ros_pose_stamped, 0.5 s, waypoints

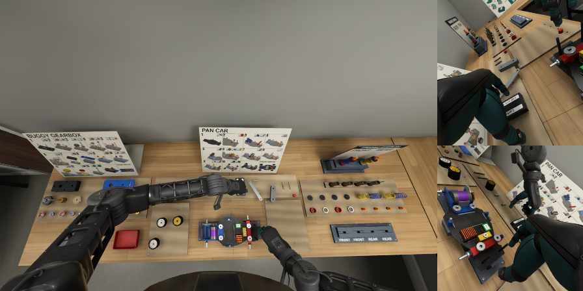R 93 -196 111, 0 1 -100, 87 50 0, 29, tips 15 17 124, 15 77 126, 6 43 74, -10 40 66. L 287 -89 56, 0 1 -100, -9 100 1, 52, tips 15 -1 124, 15 -93 125, 6 -43 74, -10 -40 66. Base. Head 0 69. Camera 216 0 887, 36 0 -93, 0 -100 0
right_pose: {position: {x: 0.0927, y: -0.1963, z: 0.1112}, orientation: {x: -0.500, y: -0.866, z: -0.002, w: 0.003}}
right_gripper: {position: 0.0285}
right_thumb: {thumb_x: 0.0148, thumb_y: 0.0166, thumb_z: 0.1244}
right_index: {index_x: 0.0149, index_y: 0.0773, index_z: 0.1257}
right_middle: {middle_x: 0.0062, middle_y: 0.0431, middle_z: 0.0740}
right_ring: {ring_x: -0.0099, ring_y: 0.0404, ring_z: 0.0656}
left_pose: {position: {x: 0.2870, y: -0.0895, z: 0.0563}, orientation: {x: -0.043, y: 0.999, z: 0.003, w: 0.000}}
left_gripper: {position: 0.0525}
left_thumb: {thumb_x: 0.0148, thumb_y: -0.0006, thumb_z: 0.1242}
left_index: {index_x: 0.0152, index_y: -0.0927, index_z: 0.1254}
left_middle: {middle_x: 0.0062, middle_y: -0.0434, middle_z: 0.0740}
left_ring: {ring_x: -0.0098, ring_y: -0.0403, ring_z: 0.0658}
base: {forward: 0.0000, left: 0.0000, turn_left: 0.000}
head: {pan: -0.002, tilt: 1.201}

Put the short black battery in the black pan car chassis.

right_pose: {position: {x: 0.0833, y: -0.2568, z: 0.1098}, orientation: {x: -0.299, y: -0.954, z: -0.001, w: 0.002}}
right_gripper: {position: 0.0289}
right_thumb: {thumb_x: 0.0149, thumb_y: 0.0160, thumb_z: 0.1245}
right_middle: {middle_x: 0.0062, middle_y: 0.0432, middle_z: 0.0737}
right_ring: {ring_x: -0.0099, ring_y: 0.0401, ring_z: 0.0654}
left_pose: {position: {x: 0.3145, y: -0.1211, z: 0.0500}, orientation: {x: -0.008, y: 1.000, z: -0.001, w: 0.000}}
left_thumb: {thumb_x: 0.0148, thumb_y: -0.0007, thumb_z: 0.1242}
left_index: {index_x: 0.0153, index_y: -0.0929, index_z: 0.1254}
left_middle: {middle_x: 0.0061, middle_y: -0.0435, middle_z: 0.0741}
left_ring: {ring_x: -0.0099, ring_y: -0.0410, ring_z: 0.0650}
head: {pan: -0.005, tilt: 1.201}
